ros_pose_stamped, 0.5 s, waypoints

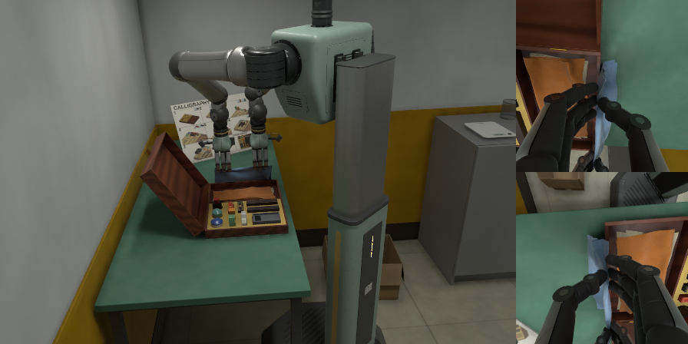R 414 -66 105, 0 0 -100, -75 66 0, 0, tips 0 -1 141, 23 15 147, 0 14 148, -23 15 147. L 514 50 103, -1 0 -100, 75 -67 0, 0, tips 0 3 143, 23 -14 147, 0 -12 150, -23 -14 147. Base. Camera -781 1117 858, 65 -63 -42, -71 -70 -4
right_pose: {position: {x: 0.4144, y: -0.0660, z: 0.1054}, orientation: {x: 0.414, y: -0.910, z: 0.000, w: 0.001}}
right_gripper: {position: 0.0000}
right_thumb: {thumb_x: 0.0000, thumb_y: -0.0010, thumb_z: 0.1413}
right_index: {index_x: 0.0230, index_y: 0.0147, index_z: 0.1469}
right_middle: {middle_x: 0.0000, middle_y: 0.0138, middle_z: 0.1482}
right_ring: {ring_x: -0.0230, ring_y: 0.0148, ring_z: 0.1468}
left_pose: {position: {x: 0.5144, y: 0.0499, z: 0.1033}, orientation: {x: -0.913, y: -0.409, z: 0.004, w: 0.001}}
left_gripper: {position: 0.0000}
left_thumb: {thumb_x: 0.0000, thumb_y: 0.0027, thumb_z: 0.1430}
left_index: {index_x: 0.0230, index_y: -0.0145, index_z: 0.1466}
left_middle: {middle_x: 0.0000, middle_y: -0.0116, middle_z: 0.1498}
left_ring: {ring_x: -0.0230, ring_y: -0.0144, ring_z: 0.1467}
base: {forward: 0.0000, left: 0.0000, turn_left: 0.000}

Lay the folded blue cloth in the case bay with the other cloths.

right_pose: {position: {x: 0.3469, y: -0.0066, z: 0.0665}, orientation: {x: 0.410, y: -0.910, z: 0.058, w: -0.026}}
right_thumb: {thumb_x: 0.0000, thumb_y: 0.0103, thumb_z: 0.1345}
right_index: {index_x: 0.0230, index_y: 0.0149, index_z: 0.1473}
right_middle: {middle_x: 0.0000, middle_y: -0.0026, middle_z: 0.1416}
right_ring: {ring_x: -0.0230, ring_y: 0.0145, ring_z: 0.1472}
left_pose: {position: {x: 0.4466, y: 0.1098, z: 0.0647}, orientation: {x: -0.910, y: -0.410, z: -0.021, w: -0.055}}
left_thumb: {thumb_x: 0.0000, thumb_y: -0.0138, thumb_z: 0.1329}
left_index: {index_x: 0.0230, index_y: -0.0148, index_z: 0.1467}
left_middle: {middle_x: 0.0000, middle_y: 0.0094, middle_z: 0.1410}
left_ring: {ring_x: -0.0230, ring_y: -0.0150, ring_z: 0.1470}
